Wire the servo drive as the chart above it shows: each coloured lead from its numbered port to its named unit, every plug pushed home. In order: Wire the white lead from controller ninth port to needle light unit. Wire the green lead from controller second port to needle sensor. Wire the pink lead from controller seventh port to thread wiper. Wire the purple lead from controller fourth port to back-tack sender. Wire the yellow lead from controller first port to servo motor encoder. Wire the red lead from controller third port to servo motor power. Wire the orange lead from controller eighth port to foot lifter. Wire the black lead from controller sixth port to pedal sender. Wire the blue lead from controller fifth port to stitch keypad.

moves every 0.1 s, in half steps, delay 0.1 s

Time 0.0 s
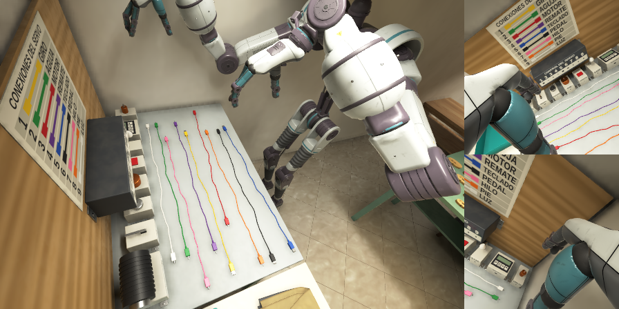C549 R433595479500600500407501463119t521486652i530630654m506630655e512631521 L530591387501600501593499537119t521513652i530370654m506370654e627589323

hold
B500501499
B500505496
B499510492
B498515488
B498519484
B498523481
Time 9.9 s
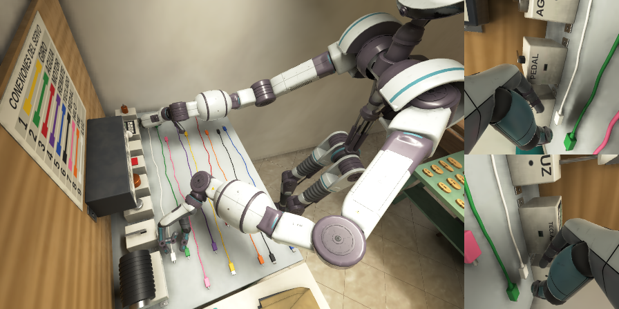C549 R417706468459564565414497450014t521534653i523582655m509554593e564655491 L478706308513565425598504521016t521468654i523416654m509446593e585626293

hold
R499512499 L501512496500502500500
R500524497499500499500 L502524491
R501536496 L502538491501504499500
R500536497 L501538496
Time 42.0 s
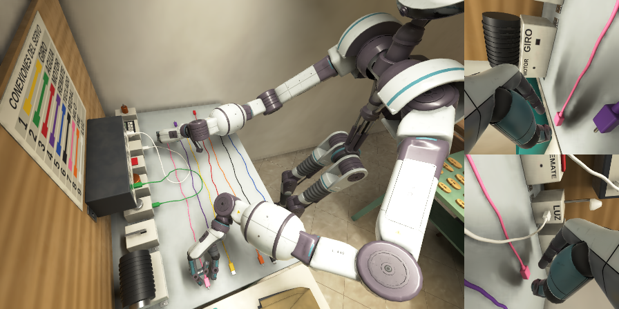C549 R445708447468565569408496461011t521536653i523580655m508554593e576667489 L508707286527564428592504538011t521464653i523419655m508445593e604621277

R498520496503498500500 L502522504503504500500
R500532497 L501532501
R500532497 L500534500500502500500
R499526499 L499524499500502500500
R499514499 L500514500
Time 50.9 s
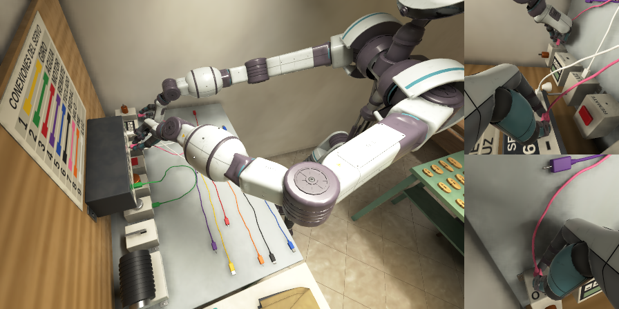C549 R407707481410539520523582447002t522542653i524573655m509555579e552634506 L428668394429567476536504407001t522458653i524427655m509444579e558600311

R487500497t502521493i504478492 L488508495498498506500
R486502495 L484504494
R484504497 L484508494
R481504497500498500500 L483508493
R480504496 L480508493
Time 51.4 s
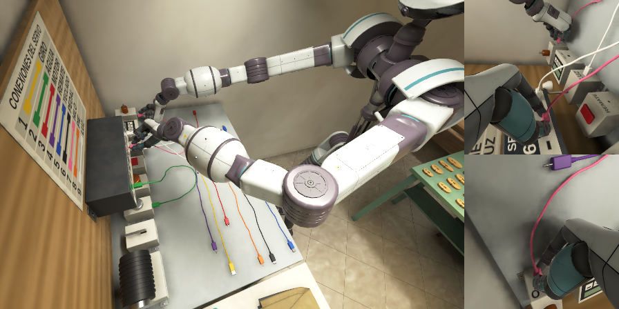C549 R406707481410540520524582448001t522543653i526573655m509555579e550632503 L427668394427564475537505407001t522457653i525428655m509444579e558603311

R480504496 L478510491
R481504494
hold
hold
R490504499t501518494i502479492 L490508496t501480493i502521492
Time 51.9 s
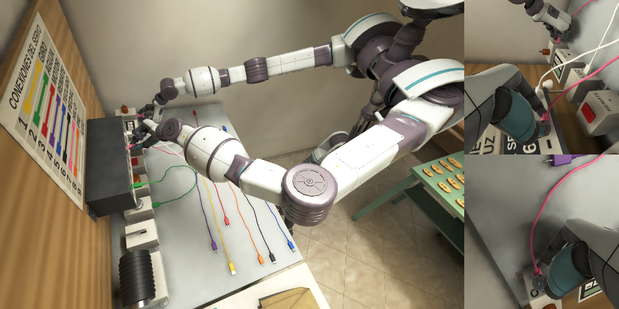C549 R405707481410540520525582448000t523543653i526573655m509555579e549631501 L426668393427564475537505407001t522457653i525428655m509444579e557603312

R494502500t500508498i500490497 L493506496t501491497i501510497
R499502501t500499500i501500500 L497506497t501500500i501500500
R501502501i501501500 L499504499t501500500i501499500
L500504497t501500500
R501500501t501500500i500500499 L503502500t500501500i500500499
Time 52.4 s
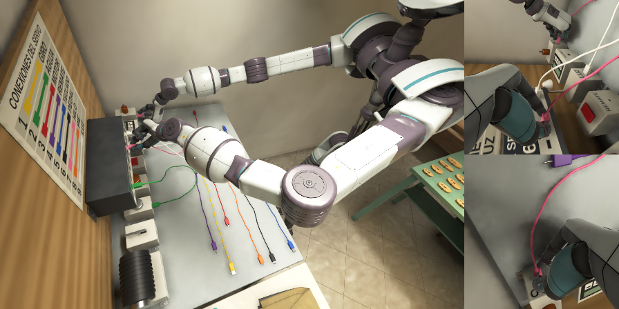C549 R405707481410540519525582448003t522541653i526575656m509555579e550632503 L426668393427564474537504407003t522459653i525426655m509444579e558603311

R512492508t501499500i500502500 L513494503t500502500i500499500
R525482514t501498500 L526482510t500503500i500498500
R541470523499502501500i499502500 L544468517500498500500t500502500
R553460525496504502500t500499500 L556460521499496501500t501500500
R554466527493508502500t499497500i499503500m500499504 L559468515500490500500t500502500i499496500m500501506e517506478
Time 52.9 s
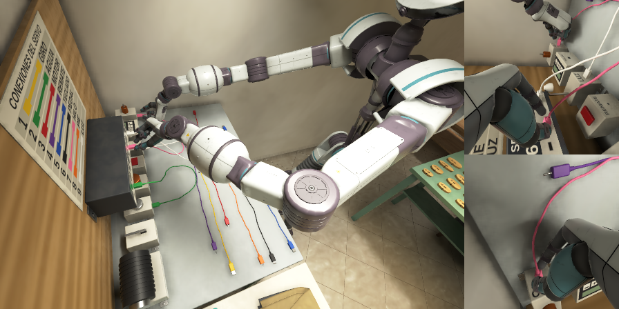C549 R410704483410540520525582448007t523539653i526578655m509555579e555635513 L431666395428564474537504407007t522462653i525423655m509444579e560603308

R548476518488516505500i499503499m500500507 L554478505500482500500m500500507e516514485
R539486510482524508500i499502500m500500507 L549490496500474500500t499503500m500500507e514522491
R534488506479528511500t499499500m500500508 L549496487500468500500m500500503
R536492502478530510500t499499500i499500500m500500506 L552498474500464500500i499500499m500500503
R535490499478532510500m500500505 L557496463500464500500m500500503
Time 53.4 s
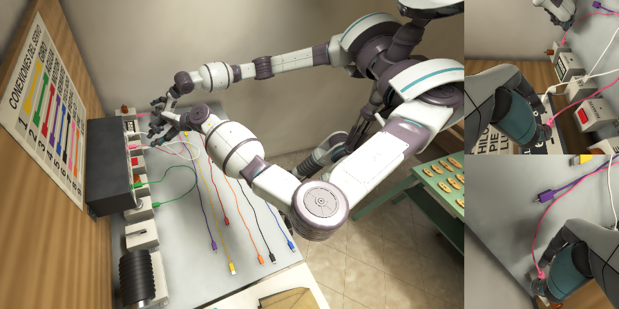C549 R422698488413538530511576436011t522537653i524581655m509555587e566641529 L446661395433564462553505415011t522464653i524419655m509445587e565608304

R535488496479532511500 L564498449500464500500i499500500
R537492495479532511500 L566504441499464499500m500500503
R535492491479532511500 L567510431497464500500e530510473
R532492488479532511500 L566510425497464500500m500500502e532506467
R532494485479530511500m500500501 L569514419499466499500m500500502e536506465
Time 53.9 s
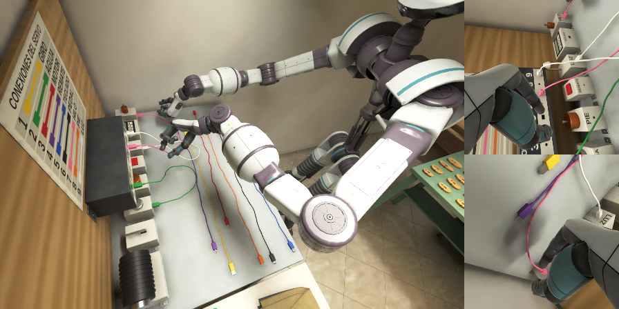C549 R432695488420539547485562423011t522536653i523581655m509555592e575651532 L463661382448564444576505435011t521464653i523419655m509445591e572613298

R533498487479530511500 L570518418499466499500e539510465
R529494486479530511500 L567516415499466499500e540506466
R527494484481530510500 L566522414499466499500e539506468
R527500484481530510500 L564528413499466499500e539506468
R526502486481530510500e525538466 L561532413499466499500e541508469
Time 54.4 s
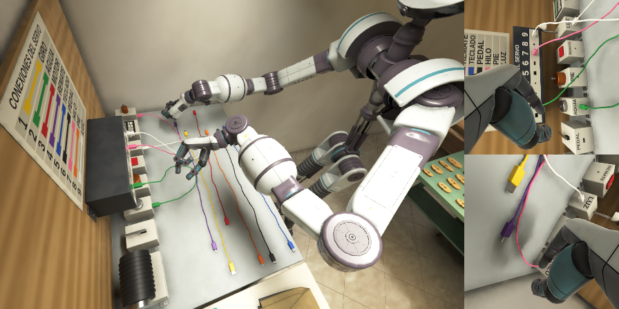C549 R440694485431542559459544420011t522536653i523581655m509555593e584662526 L481664360467564431592505460011t521464653i523419655m509445592e583614289

R522498485481530510500 L560530414499466499500e541506472
R522498485481530510500 L559536416499466499500e538506475
R523508483481530510500 L556546416499466499500e536510478
R520510483481532510500 L552550420499464499500e530512484
R513506485481532512500 L545552425499464499500
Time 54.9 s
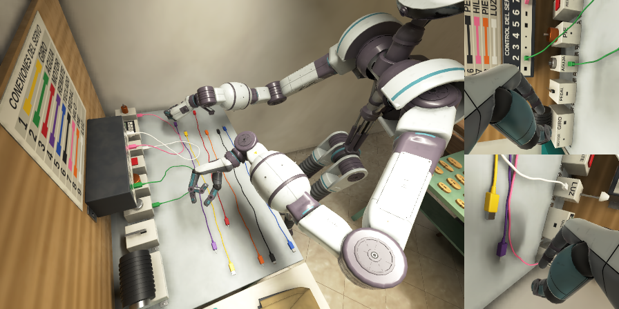C549 R447695481445550567435525428011t522536653i523581655m509555593e590671516 L498673338488564424599505488011t521464653i523419655m509445592e594616281

R512510487479532511500 L540556434500464500500
R512518489481532510500 L536568441501464499500
R511518491481532510500e508514461 L527570452499466499500
R506520490481530510500e497504482 L518574462499468499500
R502526494481528510500e493498493 L514576472499470499500
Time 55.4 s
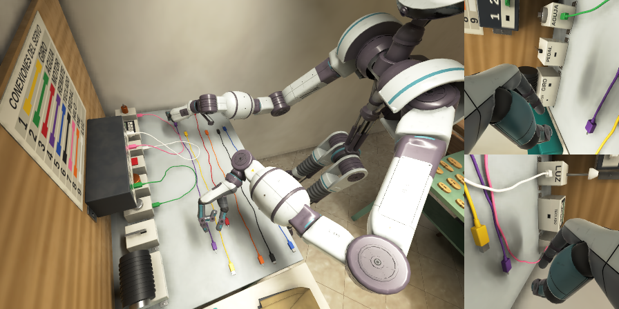C549 R451698478460559571416506447011t522536653i523581655m509555593e594677503 L510689321512565425598504520011t521464653i523419655m509445592e599621281

R501534496486522506500e493496499 L509572484500476500500
R501534499490514505500e497498497 L504562490500484500500
R501532499e503502497 L502546494500492500500
R501528499 L501530499
R500512500 L500512500
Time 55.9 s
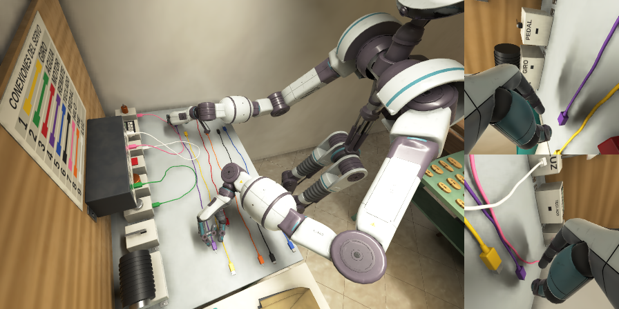C549 R452706477469565569408497462011t522536653i523581655m509555593e593677501 L513706317527564428592504538011t521464653i523419655m509445592e597630286

hold
hold
hold
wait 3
R500498503
hold
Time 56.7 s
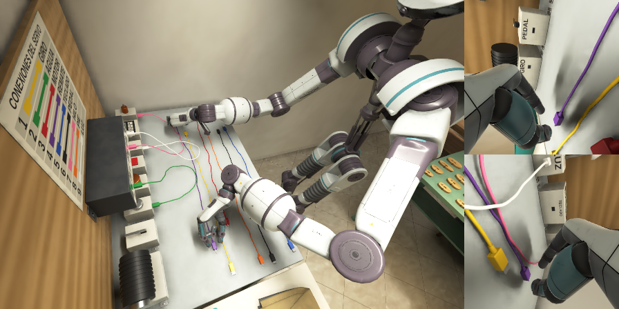C549 R452708477469565569408497461011t522536653i523581655m509555593e593677501 L513707317526564428593504538011t521464653i523419655m509445592e597631287

hold
hold
R499512499500502500500 L500510500500502500500
R499522499 L501522501
R499530499 L501532501501504499500
R497530500e496494510 L500530500
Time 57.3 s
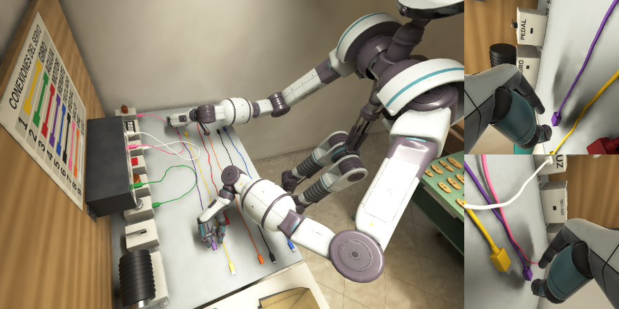C549 R452710477469565570407497462011t522536653i523581655m509555593e594678501 L513709317526564428593504537011t521464653i523419655m509445592e597632287

R499524501e491490522 L499522501
R500514503e491490522 L499514501
R503510500500500500500e497496513 L500508500
Ri500499500
R500504500
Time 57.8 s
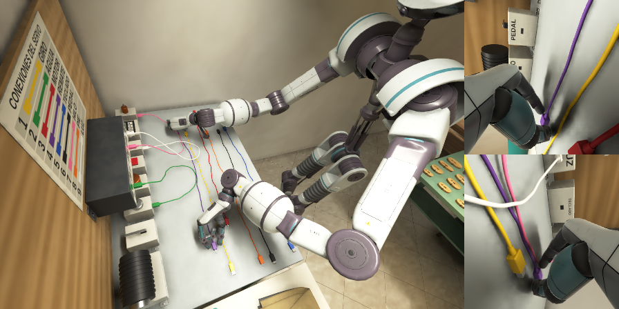C549 R451714478469564570407496462012t521536653i523581655m509555593e592676504 L513714317525565428593503536011t521464653i523419655m509445592e597633288

L500502500
Rt500501500i500498500 Lt501499501i500503500
Rt501504500i501494500 Lt501496501i501506500
Lt501496500
Rt501504500i501493499 Lt501494500i501507500
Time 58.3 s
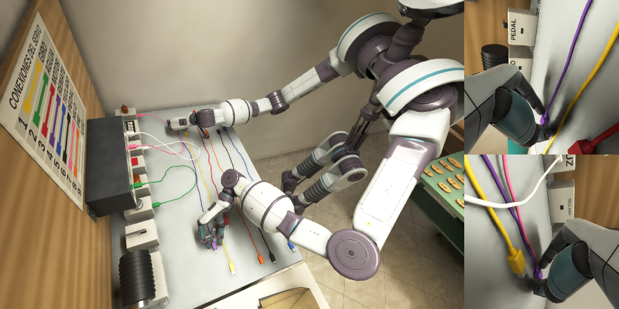C549 R451714478469564570407496463009t521538653i523580656m509555593e592676504 L513714317525565428593503536009t520463654i523421656m509445592e597634288

R500504500t500504500i500497499 Lt501494499i501508499
Rt500504500 Lt501495500i501509499
Rt500504500 Lt501500500
Rt500504500 Lt501496499i501508498
Rt500504500 Lt501491497i502512496m500501496
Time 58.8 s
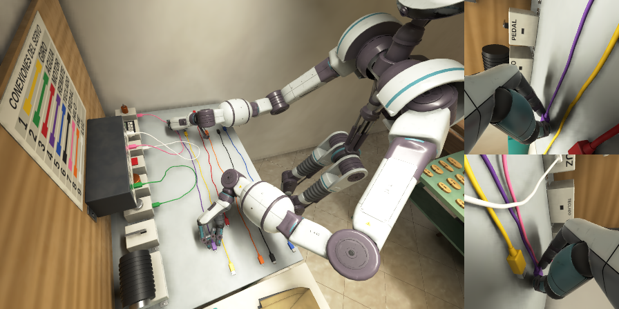C549 R451714478469564570407496463004t521543653i523579655m509555593e592676504 L513714317525565428593504536003t521459654i524425656m509445593e597634288

Rt500504500 Lt502487496i503515495
Rt501501499i501496499 Lm500500496
Rt501505498i501491498m500500498 Lm500500496
Rt501510497i502487497m500499496 Li502515495m500500496
Rt501511497i502486496 Lt501489497m500500496
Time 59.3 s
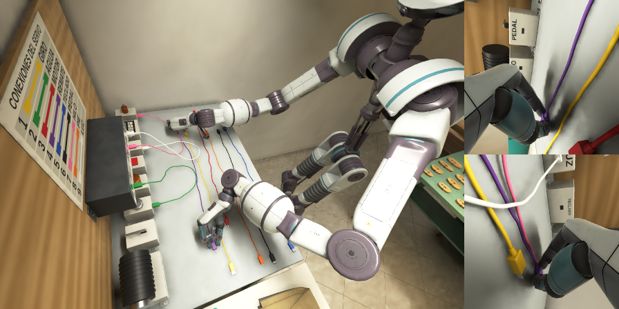C549 R451714478469564570407496463001t521546653i523579655m509555592e592676504 L513714317525564428593504536001t521457653i524426656m509445587e597634288

Ri502486496m500500496 Lm500500496
R501496499m500500496 L500496503
R504486496m500500496 L500486506m500500496e494490498
R507466493m500500496 L496466510t502490497i502512496e493482493
R508448491500498500500 L495448514503502500500t501494499i501509498m500499497e495476490
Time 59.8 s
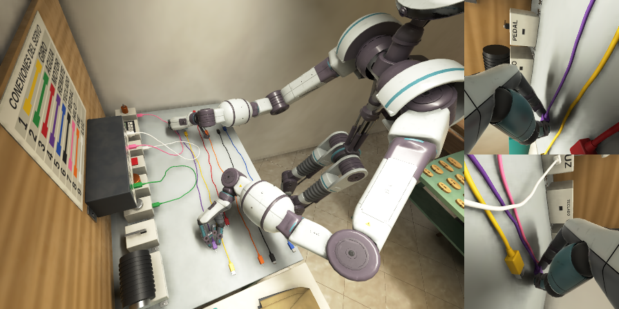C549 R452713477469564570407496462000t521546653i523577655m509554586e592676504 L513713317525565428593503536001t521458653i524427655m509445581e597633288

R518438486500490500500m500500496 L501436523508510497500t501495499i501507498m500499499
R527434484500484500500 L507430528514516494500t501494498m500499501
R537432482500478500500m500500496 L513426536519522493500t502492498i501507498
R541430481501474499500 L514424539522526493500t502491498i501508498m500500501
R541434475501472499500 L510426543524530492500t502490497i502510497m500500499e522448463
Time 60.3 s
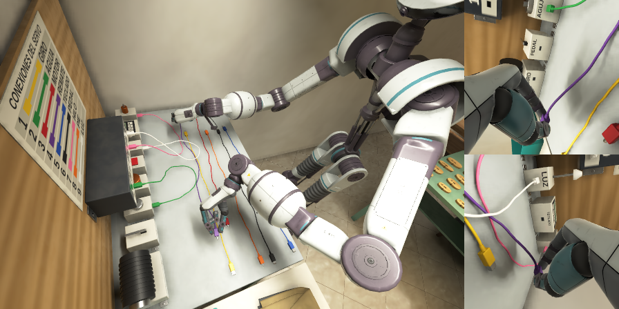C549 R458696473460564565413496451000t521546653i523577655m509554580e595676511 L514695325518572433597497523002t521459653i524427656m509444581e599625282

R538438469500470500500m500501499 L501428547523532489500t502489497i502512497
R533446463499470499500 L492434549522532487500t502488497i502513496
R529452459500470497500 L483440552519532488500t502487496i502514495m500500499
R524456452500468497500 L474444557519532488500
R521462446500466500500 L465446557516534488500i502513496
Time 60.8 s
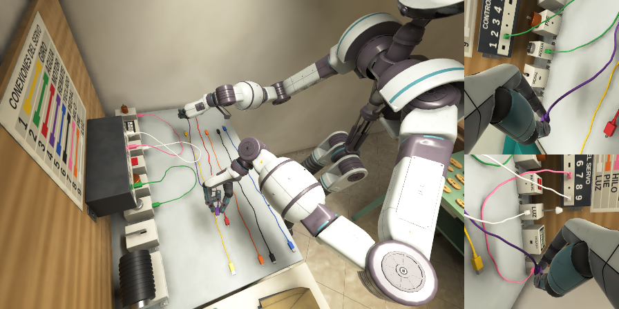C549 R466680463444564553429497429000t521546653i523577655m509555579e597673523 L511678338507582443599487493001t521458653i524428655m509444579e603614275

R516468440499464499500 L458452562513536488500
R515476435499464499500 L450456563511536491500e461484516
R509484430499462499500 L443462564508536494500e456486522
R501494426499462499500 L436468563505538497500
R494500425499460499500 L431474562501538501500
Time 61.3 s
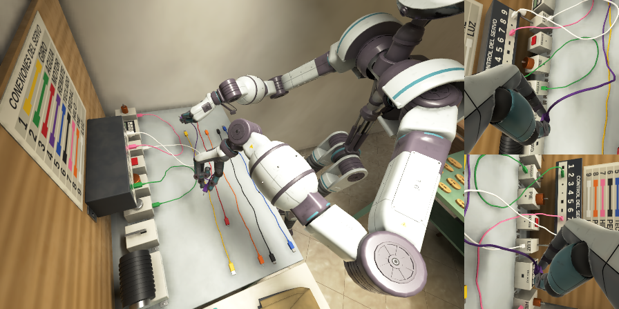C549 R469673446430564533455497411000t521546653i523577655m509555579e593667530 L499666354497587450590481461001t521458653i524427656m509444579e594610278

R490510427499460499500 L430480558499538504500
R484518430499460499500 L428486554498538509500
R480524432499462499500 L428490548497538513500
R475532435499462499500 L430498540497536516500
R472538441499464499500 L432502531498534520500e484502512
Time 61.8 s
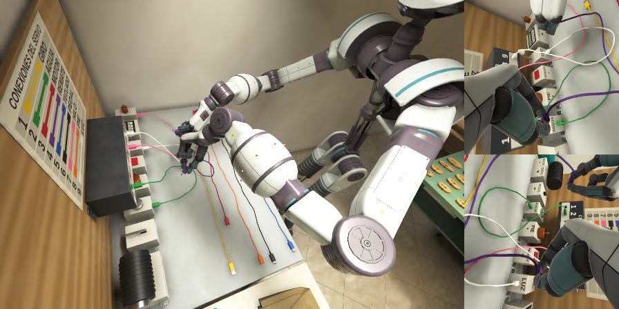C549 R466677426424564508487497401000t521546653i523577655m509555579e583659531 L479662369475584453573484433001t521458653i524427656m509444579e583610287

R469540448499466499500 L433504524499534523500
R466544451499466499500 L437508519497532524500
R462546458499466499500 L443510511499532526500
R458550466499468499500 L445514502500530527500
R457554470499470499500 L449516495503530527500
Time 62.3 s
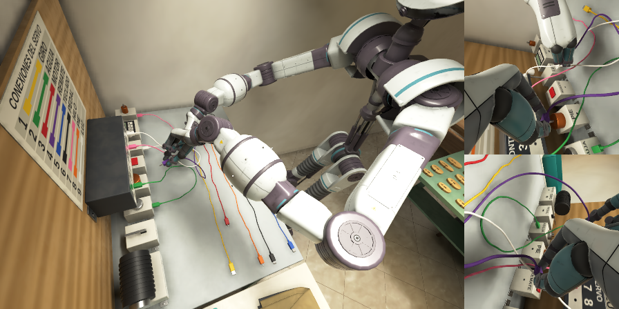C549 R458688413425565485517497401000t521546653i523577655m509555579e570648528 L462663374447576462553494415001t521458653i524427656m509444579e580611289

R456554474499472499500 L451516492503528527500
R456550477499478499500 L451516486503522521500
R455544479500486500500 L452518484501514514500
R456540480 L455516484502508507500
R458536484500498500500 L459516485
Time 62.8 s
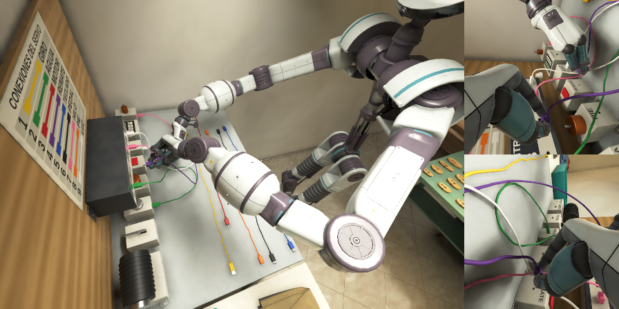C549 R447701406430565470535496407000t521546653i523577655m509555579e562646513 L448666372429565474537503407001t521458653i524427656m509444579e582613289

R470526489 L468512488t503489497i502512496e485492511
R483516493 L480508493t502493499i501508498e491492508
R491506498 Lt502494499i501507498m500500501e496496504
R499502499 L500500500m500500502
Lt502493498
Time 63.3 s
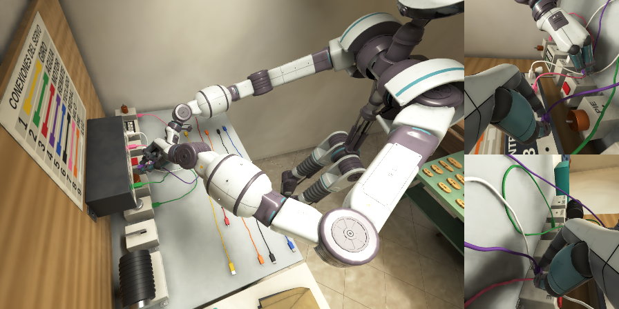C549 R441706403430565470536495407000t521546653i523577655m509555579e559647501 L442668370428565475536504407002t521459654i524427656m509444579e579612291

hold
hold
hold
hold
R497500500500502500500 L497500500
R494500500500504500500 L496500499
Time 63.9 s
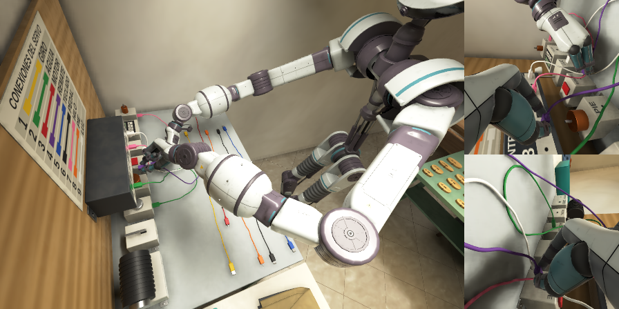C549 R441706403430565470536496407000t521546653i523577655m509555579e559647501 L442668370428565475536504407002t522459653i524427656m509444581e579612291

R492502501500504500500 L494500498501500499500
R492502501500504500500 L493500496501500496500
R490500499500504500500 L490500496
R490498496 L487498497
R488500495 L488500495
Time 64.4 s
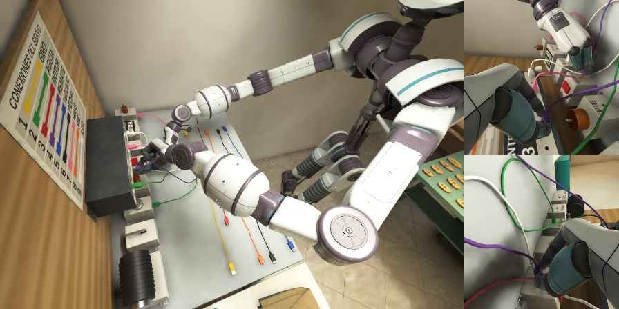C549 R438706403429565473532496405000t521546653i523577655m509555579e559646500 L440668369429566475536504407002t522459653i524427656m509444581e577610292

R490500494 L490500496
L494500498
R496500499 Lt501492498m500501501
L497502497t500491498i501508498m500501500
Lt500490497i501510497m500500499
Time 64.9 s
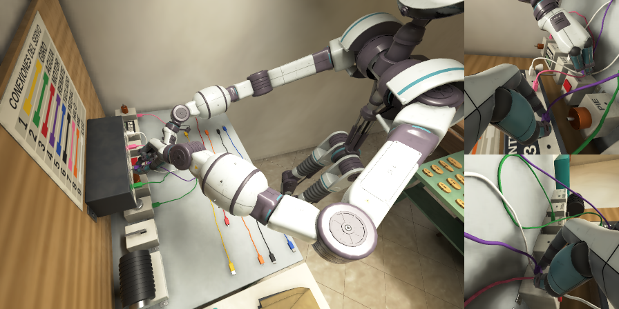C549 R437706403429565473532496405000t522546653i523577655m509555579e558646497 L439668368429567475536504407002t522459653i524427656m509445581e576609293

Lt501488497i502511497m500499498
Lt501488496i502512496
Lt501487496i502514496
Lm500500499
Rt502516495i503483495 Lt502482494i503518493
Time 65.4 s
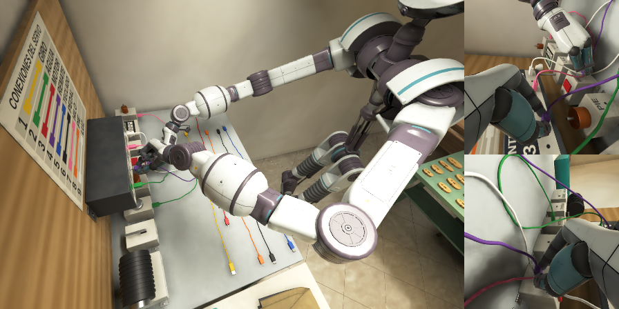C549 R437706403429565473532496405000t522546653i523577655m509555579e558646497 L439668368429567475536504407001t522458653i524427656m509444579e576609293

R493504499499500504500t502520492i504478492 L494504498498502506500t502477492i504523491
R491506498499500507500t502521492 L493506496498502509500i504523491
R490508496 L491508495
R488504495 L487504494
R486504495 L484502494
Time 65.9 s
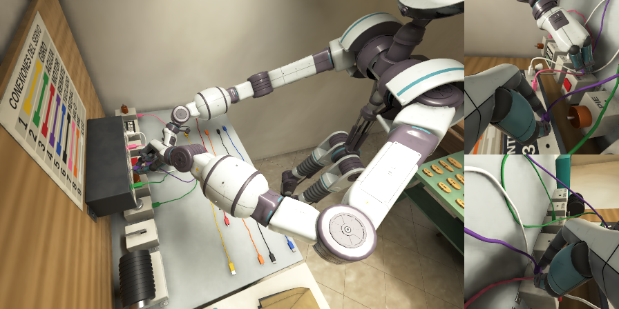C549 R436706402427563472532496405000t522547653i524576655m509555579e559647496 L438669368427564475535504406001t521457653i524428655m509444579e577611293

R486506495 L486504495
R484506494 L483506493
R481508494 L480508493
R478508494 L480508493
R478508494 L480508493
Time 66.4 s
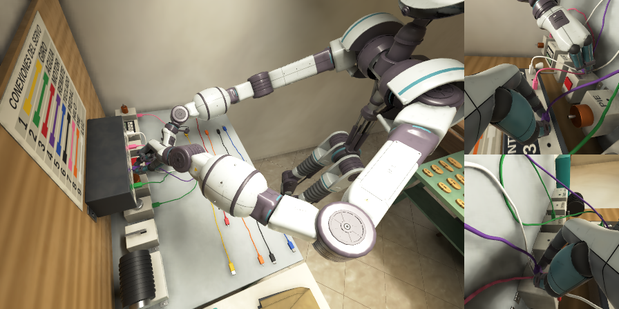C549 R436706402427563472533496406000t522547653i524576655m509555579e558646494 L437668368427564475535504406001t522457653i524428655m509444579e576611293

hold
hold
Li504524491
hold
hold
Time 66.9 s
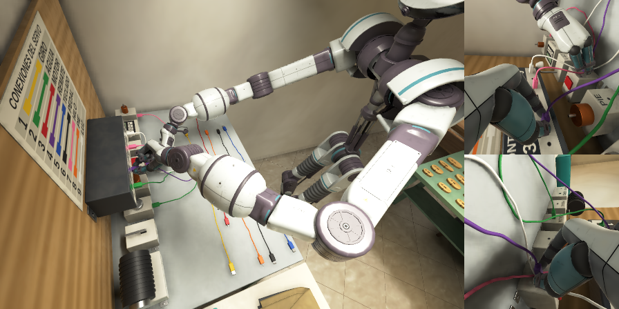C549 R434706401427562472533496406000t521547653i525576655m509555579e557645492 L436669367427564476535504406001t522458653i524428655m509444579e575611294

hold
Rt502519493
R493504499t501509497i501490497
R496502499t500499500i500500501
Ri500501500
R499504501
R509506505t500500499i500500499
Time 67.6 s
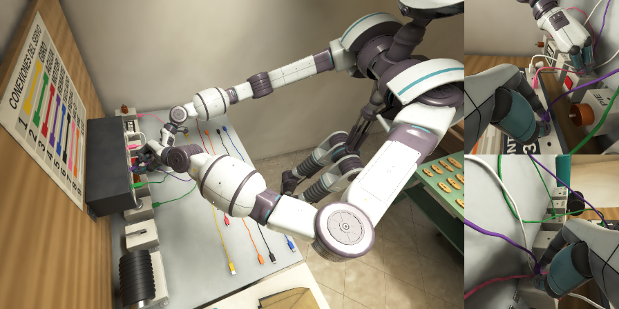C549 R434706401427562472532496405002t521545653i524578655m509555579e557646493 L436669367427564476535504406001t522458653i524428655m509444579e575610294

R519506509t500501500i499497499m499499514
R523506510t501508498i500490498m499499511
R517504507t502514496i502484496m500500505
R507504504t502517495i503482495m500500496
hold
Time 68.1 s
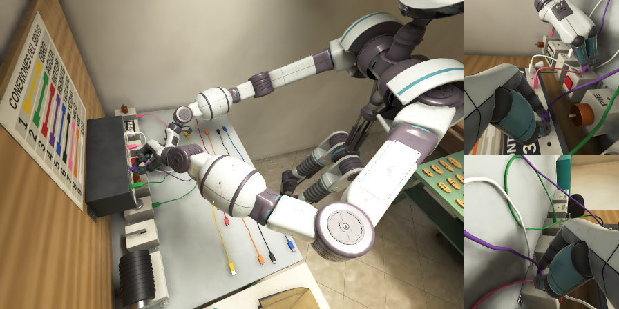C549 R439707403427562473532496405000t521546653i524576655m509554588e560648499 L436669367427564476535504406001t522458653i524428655m509444579e575610294

Rt501513496i502486496m500500496
R494502498t500508498i501492498m500500496
R490504496t500506498i501493498
R484504494t500508497i501491497m500500496
R483504493t500510497i501489497m500501497
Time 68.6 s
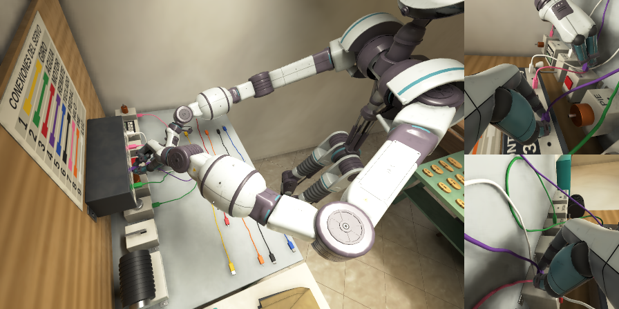C549 R439707404427563473532496405000t522545653i524576655m509554582e560648499 L436669367427564475535504406001t522458653i524428655m509444579e575611294

R480504493499500501500t500512496i502488496
R478504494t499514496i502487496m500501499
R480506493t500516495i503485495
Rt501517494i502484495
hold
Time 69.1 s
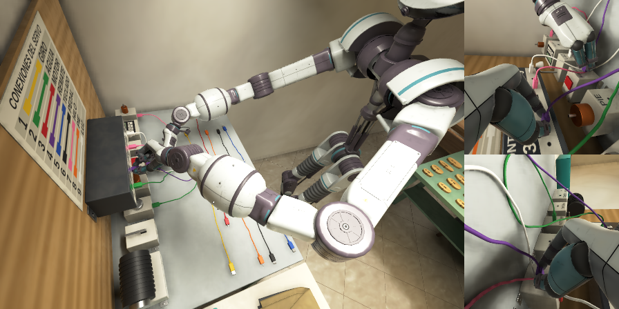C549 R436707402427562472533496406000t521545653i524576655m509556579e559648495 L436669367427564476535504406001t522458653i524428655m509444579e575610294

hold
hold
hold
hold
hold
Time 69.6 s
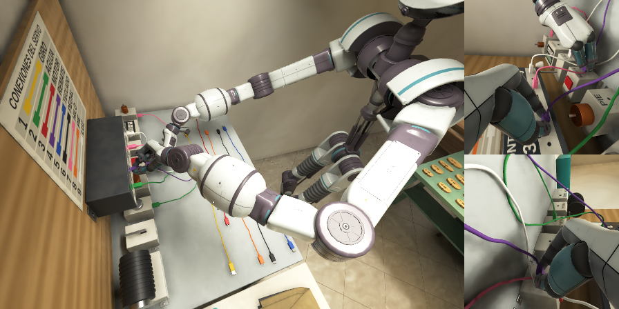C549 R436707402427562472533496406000t520546652i524576655m509556579e559648495 L436669367427564476535504406001t522458653i524428655m509444579e575610294

hold
L485506492
hold
hold
hold
hold
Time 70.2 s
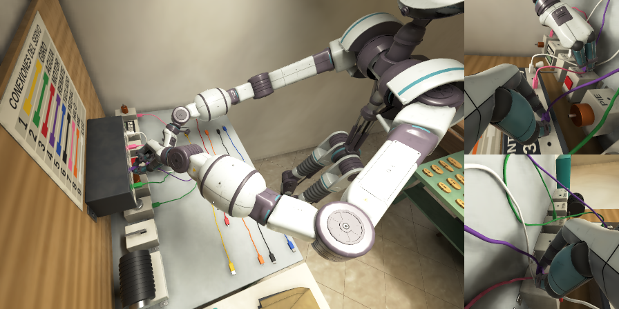C549 R436707402427562472533496406000t520547652i524575655m509555579e559648495 L436668367427564476535504406001t522458653i524428655m509444579e575610294

hold
hold
hold
L484506491
hold
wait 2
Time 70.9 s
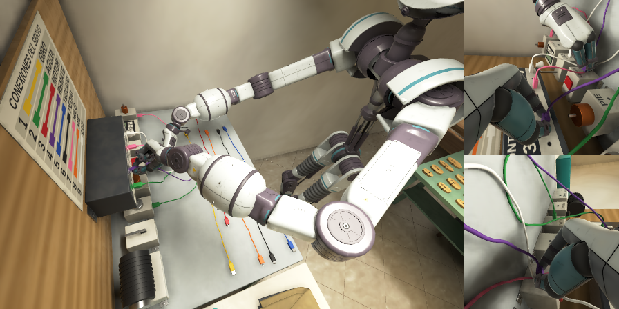C549 R436707402427562472532496406000t520547652i524576655m509555579e559648495 L436668367427564476535504406001t522458653i524428655m509444579e575610294

L482506490
hold
L484506491499500501500
hold
hold
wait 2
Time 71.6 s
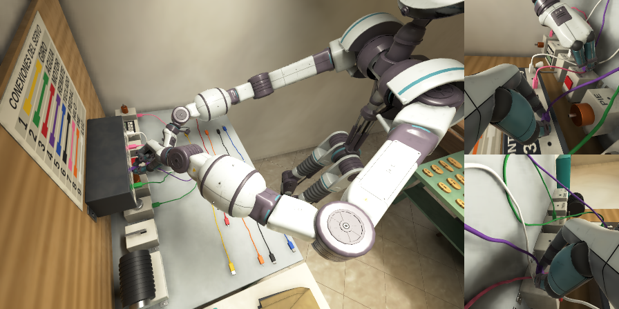C549 R436707402427562472532496405000t521547652i524576655m509555579e559648495 L436668367427563476535504406001t522458653i524428655m509444579e575610294

hold
hold
hold
hold
hold
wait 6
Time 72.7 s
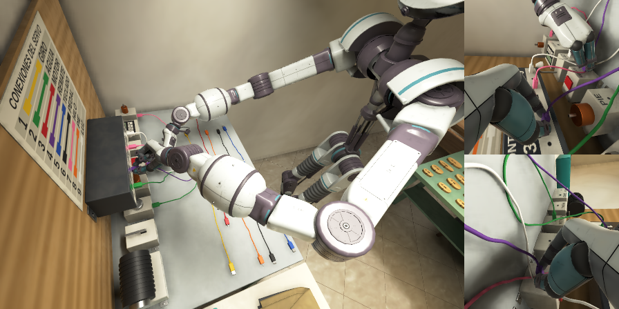C549 R436707402426562472532496405000t521547652i524576655m509555579e559648495 L436668367427563476535504406001t522458653i524428655m509444579e575610294

hold
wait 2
R499504499t502515495i503483494 L487506494t501483495i503518494
R504502501t501510497i502487496m500500502e500498516 L491504495t500494498i501506498
R507502504t501500500i501495499m500500506e501500523 L498502496t500501500i500499500
R510502504t500493501i500501500m500497510 L501502499
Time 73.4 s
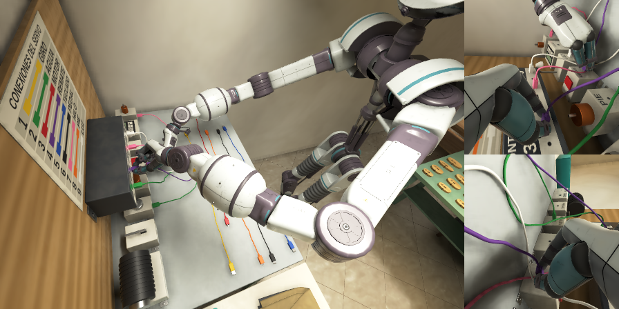C549 R437707402426562472532496405000t521546652i524576655m509555580e559647496 L436668367427563476535504406002t522458653i524427656m509444579e576610293

R510502504t501493501i500502500m500499511 L503502500t500501500
R507498504t501494501 L504498501t500501500i500500499
R509492505t500497500 L511492502t501503500i500498499
R519488506m500501502 L519486506t500504500i499497499
R535476512 L535476512t500503500
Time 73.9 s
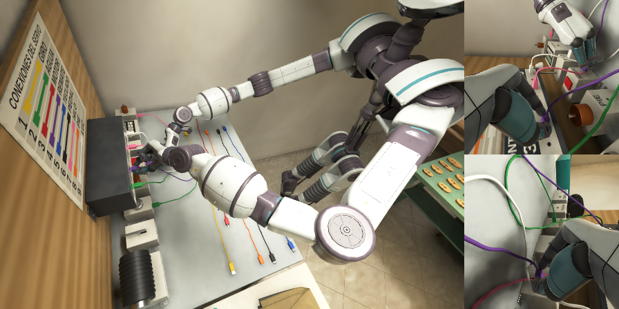C549 R439706403427562472532496405008t522538653i524578655m509554592e560648500 L438668368427563475535504406006t523461653i524424655m509444579e577611293

R549468517501502499500t500499500i500501500 L549468517i500498500m500500501
R555464519504506496500t500498500i499502500 L558468516500494500500t500502500i500496500m500502505
R551468518507510493500 L556474512500488500500t499501500i499497500m500501504e526512483
R541478517510516485500 L550488504500480500500m500501509
R532486515514522481500e485460535 L544498496500474500500m500499506
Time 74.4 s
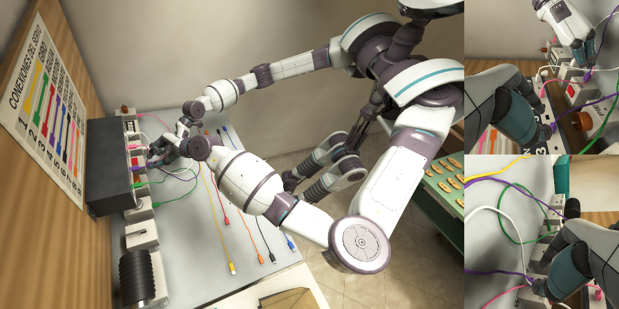C549 R451699408427566479526499404011t521536653i523580655m509555593e563646517 L451661371428563471540504408011t522464653i523419655m509446583e583613288

R527490518516526479500e484466521 L544504486500468500500i500501500m500500504
R523488523516528479500 L551506479500466500500m500500503
R523486531514530478500 L560510468500466500500m500500503
R522486536513530479500 L567516458500466500500
R519486541512530481500 L568522448500466500500m499500503
